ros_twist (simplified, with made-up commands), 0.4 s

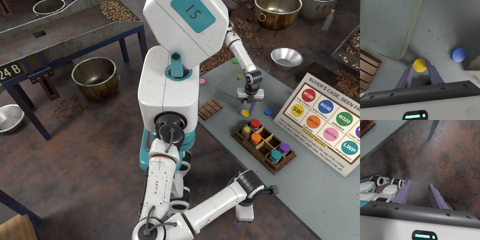R 291 -400 178, 0 0 -100, 0 -100 0, 57. L 411 221 13, 0 0 -100, 100 -5 0, 45. Base. Camera 137 -712 1109, -6 62 -78, 100 6 -3

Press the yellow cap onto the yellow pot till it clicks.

right_twist: {linear: {x: 0.000, y: 0.000, z: 0.000}, angular: {x: 0.00, y: 0.00, z: 0.00}}
right_gripper: {position: 0.057}
left_twist: {linear: {x: -0.001, y: -0.018, z: 0.093}, angular: {x: 0.00, y: 0.00, z: 0.00}}
left_gripper: {position: 0.036}
cmd_vel: {linear: {x: 0.000, y: 0.000}, angular: {z: 0.000}}
